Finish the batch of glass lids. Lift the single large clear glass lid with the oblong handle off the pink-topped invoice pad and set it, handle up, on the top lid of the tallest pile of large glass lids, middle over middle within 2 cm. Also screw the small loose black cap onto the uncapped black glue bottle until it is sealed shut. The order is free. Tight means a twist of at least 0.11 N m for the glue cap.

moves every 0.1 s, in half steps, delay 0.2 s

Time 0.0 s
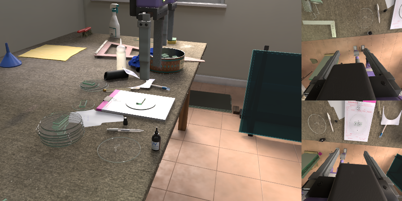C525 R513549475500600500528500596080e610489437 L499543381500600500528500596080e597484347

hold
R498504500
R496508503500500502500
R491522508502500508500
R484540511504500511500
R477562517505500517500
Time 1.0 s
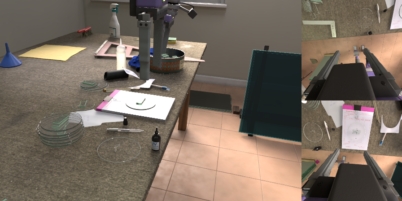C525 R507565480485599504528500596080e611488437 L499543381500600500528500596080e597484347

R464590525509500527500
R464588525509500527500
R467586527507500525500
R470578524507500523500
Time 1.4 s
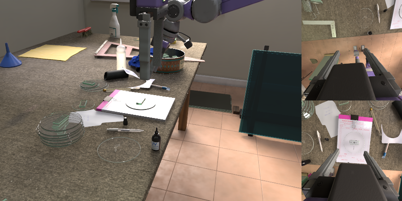C525 R498587486463592511528500596080e608490439 L499543381500600500528500596080e597484347

R475564519506500519500
R484544511505500513500
R491524506502500508500
R496510503
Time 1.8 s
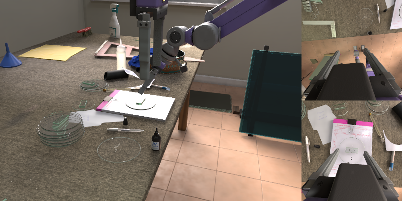C525 R493601490450586515528500596080e601494443 L499543381500600500528500596080e597484347

hold
hold
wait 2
R496514501500498500496
R491528504500498500491
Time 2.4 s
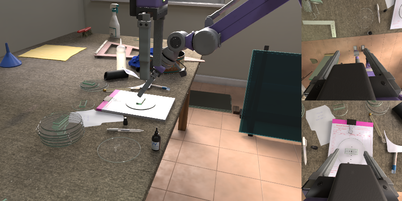C525 R492603491449585515528500596080e601495443 L499543381500600500528500596080e597484347

R489542504
R491546504500498500500
R494536501
R498520500
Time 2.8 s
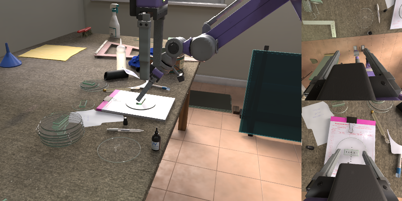C525 R490611491449585514526500596071e596499446 L499543381500600500528500596080e597484347

hold
R500502500
R500500500500500500460
R500500500500500500460
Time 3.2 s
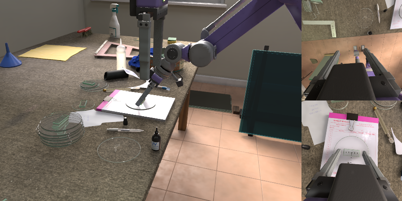C525 R490613492449585514526500597071e594500447 L499543381500600500528500596080e597484347

R500500500500500500460
hold
R500500500500500500460
R500500500500500500490
R500500500500500500490
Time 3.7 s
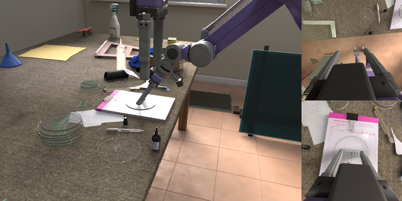C525 R490613492449585514526500597055e594500447 L499543381500600500528500596080e597484347

R500500500500500500490
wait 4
R500496500
R498490498
R490476492
R482464483
R469458467500496500500
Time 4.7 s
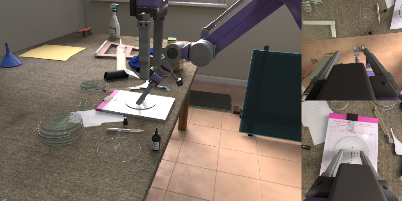C525 R490612491449585514526500597054e595500446 L499543381500600500528500596080e597484347

R454460452500494500500
R441464440500494500500
R434468434500492502500
R431470430500492502500
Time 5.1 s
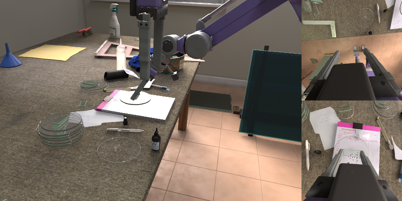C525 R482603483449585512524500597054e595499442 L499543381500600500528500596080e597484347

R429472429500492502500
R429472431500492500500
R431474430500492500500
R431478428500492502500
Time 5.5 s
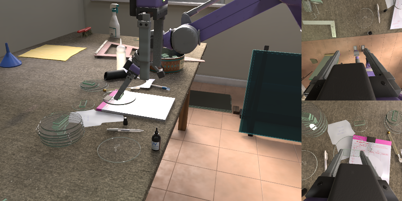C525 R467597468448585510518500598054e589502438 L499543381500600500528500596080e597484347

R428486427500492502500
R429494429500490500500
R429500429498490500500
R429502429498492502500
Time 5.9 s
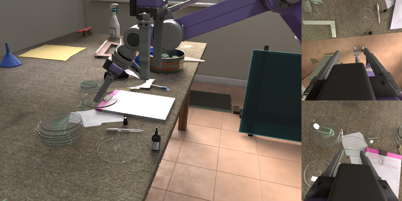C525 R452593453448585507512499599054e581510434 L499543381500600500528500596080e597484347

R431504428500492502500
R438502437500492502500
R449502449500494502500
R467502468
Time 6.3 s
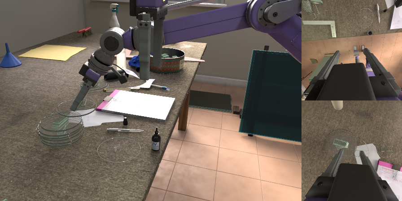C525 R437594437447585503505500600054e571523430 L499543381500600500528500596080e597484347

R484500483500498500500
R495498495
hold
hold
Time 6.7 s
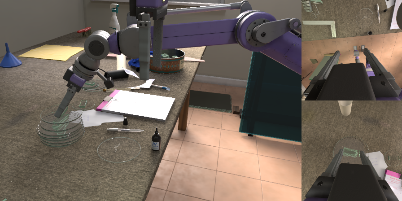C525 R430595431447585502503500600054e567530428 L499543381500600500528500596080e597484347

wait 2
R500504498
R497510496
R497516496
R497518496
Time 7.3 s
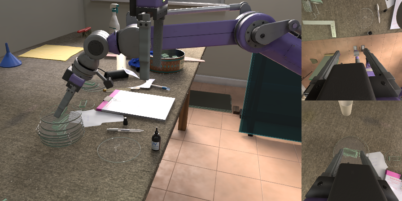C525 R430595431447585502503500600054e567530428 L499543381500600500528500596080e597484347

R498512498
R500506500
hold
hold
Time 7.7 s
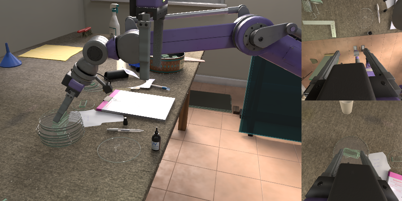C525 R430598430447585502503500600054e566532427 L499543381500600500528500596080e597484347

hold
R500504500500500500518
hold
hold
hold
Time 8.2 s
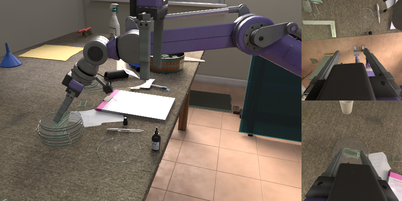C525 R430598430447585502503500600054e566531427 L499543381500600500528500596080e597484347

hold
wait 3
R500498500 L501506504500500502500
R504490501 L505516507502502508500
R513478502500498498500 L513536516505506515500
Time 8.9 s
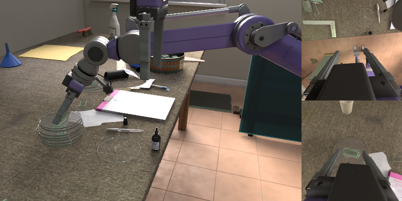C525 R430599430447585502503500600072e566531427 L500543381500600500528500596080e597484347

R523468504499494496496 L520556527509508523495
R532472508500484492500 L525570534510510531500
R540482515502478487493 L526576538513512534496
R544492518501472485500 L528578539515512534500
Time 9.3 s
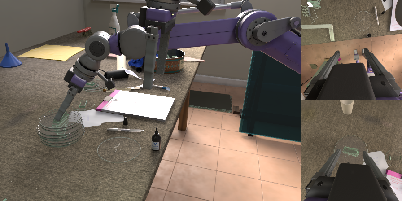C525 R432594431448585500501500600072e568527428 L502551384490599504531500595077e605482344

R547498519501470485496 L528576539515512534497
R549502521503468483500 L528576539515512534500
R549502521503468483496 L528576539515512532500
R549502521505468483500 L529576541516512531500
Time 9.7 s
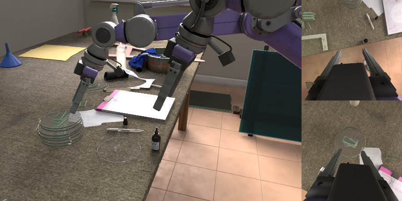C525 R443592435459591491479500598061e572522432 L508569393463591517541500591070e620481337

R549504521507470484497 L529576541516512531495
R547506523507470484500 L528574539518512531500
R548508525507468484496 L524572540518512529500
R548514525509468484500 L510568539515512524500
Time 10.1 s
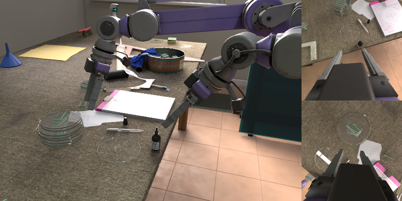C525 R454593440472595487456499590054e573520435 L514586402444577531548500587065e617481337

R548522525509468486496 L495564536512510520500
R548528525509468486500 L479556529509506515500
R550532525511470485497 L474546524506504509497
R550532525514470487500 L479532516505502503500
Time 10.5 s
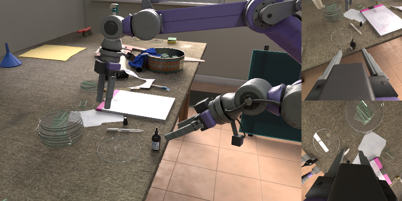C525 R464596445486598488436500577046e575518436 L515600410434562543555500584065e595485352

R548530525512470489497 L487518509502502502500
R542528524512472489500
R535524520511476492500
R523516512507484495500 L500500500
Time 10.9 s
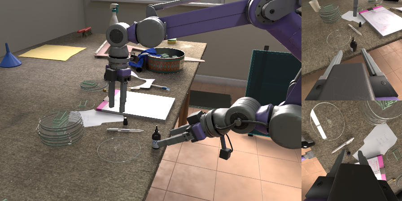C525 R474603451496600495421500561040e576516437 L511606413433558546556500583062e587489358

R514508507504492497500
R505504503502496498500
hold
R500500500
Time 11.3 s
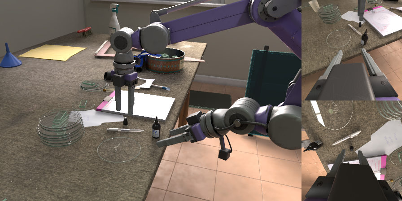C525 R479606453500600500415500552040e577515437 L511606413433558546556500583062e587489357

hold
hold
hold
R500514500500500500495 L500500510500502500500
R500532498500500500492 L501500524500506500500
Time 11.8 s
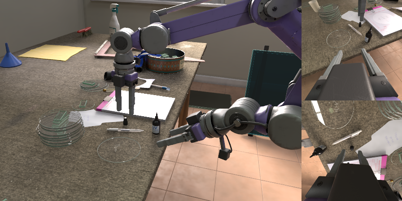C525 R479606453500600500414500552040e577515437 L511606413433558546556500583062e587489357

R500546498 L500500551500512500500
R500548500 L498500574500518500500
R500540500 L500500582500520500500
R500524500500500500468 L500500571500518500500
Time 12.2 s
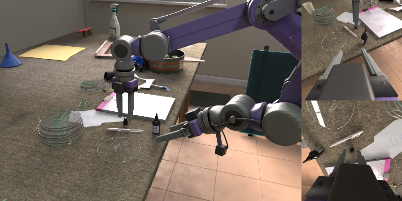C525 R479613453500600500414500552032e576517437 L511606421436558550562500579062e587490359

R500510500 L502500549500512500500
L501500526502508500500
R500502500 L502500512
hold
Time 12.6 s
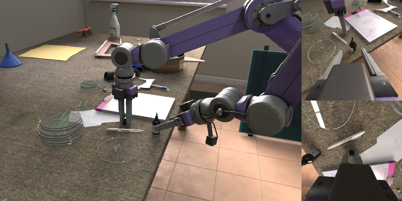C525 R479618453500600500414500552016e574519437 L511606435442558557570500571062e584492363

hold
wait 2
R500498500500498500500 L491508508500500500493
R502490500500494500500 L482518520500500500484
R507472496500488500500 L473526530
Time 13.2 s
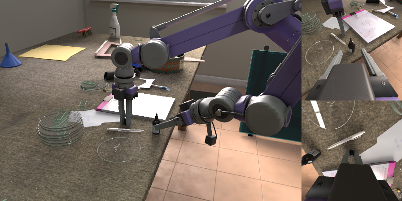C525 R479618453500600500414500551016e574519437 L511606435443558558571500571062e584492364

R515456493500480500500 L472530532
R528442486500474500500 L478524525
R541434482500468500500 L486514513
R552432475500466500500 L495506505
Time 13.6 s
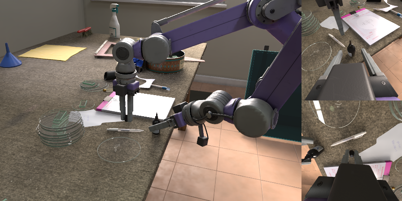C525 R481611452500600500409500541016e579512436 L506612441443558558571500571062e578498369

R560436472500466500500 L498502500498500500460
R564454471500468500500 L500500500498500500460
R566472471500468500500 L500500500500500500468
R560490474500470498500
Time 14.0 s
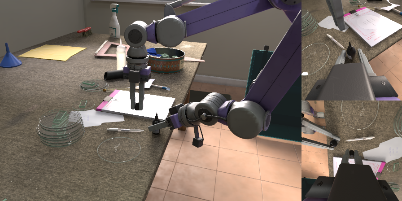C525 R493597446500600500402500518016e592499433 L504613442443558557571500571027e577499370

R551500478500476498500
R534502485500484498500
R519502492500492500500
R507502496
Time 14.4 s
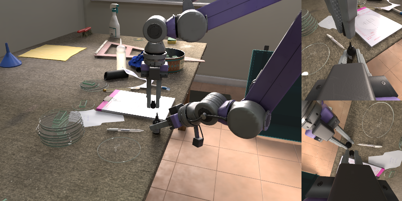C525 R505595441500600500400500498016e600493431 L505613442443558558571500571027e577499370

hold
hold
hold
hold
R498506500
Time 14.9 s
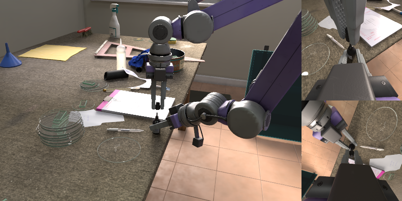C525 R506595441500600500400500496016e601493431 L505613442443558557571500571027e577499370

R498514498
R500526498
R500534500
R500532500
R500524500
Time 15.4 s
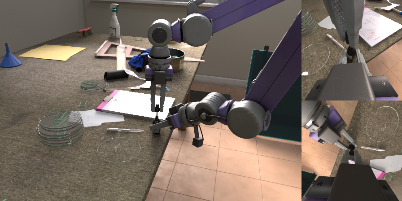C525 R506599440500600500400500496016e599494431 L505613442443558557571500571027e577499370

R500514500
R500508500
hold
hold
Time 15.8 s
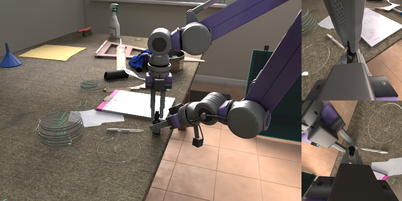C525 R506603440500600500400500496016e597495431 L504613442443558557571500571027e577499370

R500504500500534500500
R500504500500570500500
R500504500500592500500
R500504500500604498500
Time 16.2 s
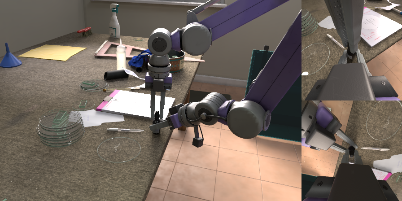C525 R506603440500600500402500520016e597495431 L505613442443558557571500571027e577499370

R500504500500610498500
R502504500500610500500
R502504500500610500500
R502504498498612498500
